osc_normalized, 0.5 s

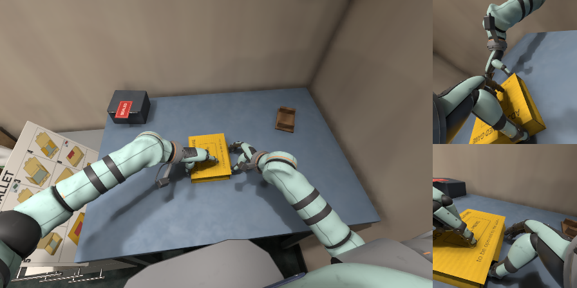R 423 -186 806, 22 53 -82, 94 -34 3, 67, tips 9 1 105, 17 83 105, 4 79 105. L 415 -89 818, 1 -23 -97, -4 97 -23, 58, tips 14 11 102, 13 -84 105, 5 -37 62. Base. Head -17 50. Camera 112 -23 1391, 54 -19 -82, -29 -96 3

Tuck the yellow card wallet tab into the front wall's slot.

[0.001, 0.003, -0.008, 0.013, 0.061, 0.017, -0.66, -0.002, -0.026, -0.003, -0.004, 0.016, -0.001, 0.000, 0.006, 0.000, -0.001, -0.005, -0.012, 0.064, -0.013, -0.001, -0.17, -0.006, 0.003, 0.000, 0.000, -0.008, 0.000, 0.000, 0.000, 0.000, 0.000, 0.000, 0.000, 0.000, 0.000]
